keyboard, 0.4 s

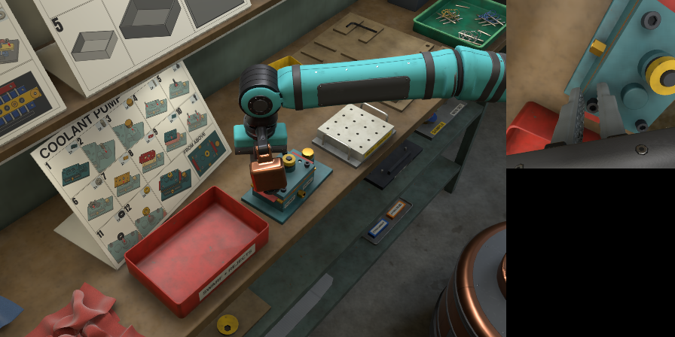R 9 884 847, 0 100 0, 100 0 6, 15. Camera 961, -1 72 69, 100 1 0

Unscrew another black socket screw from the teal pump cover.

> a1 s8
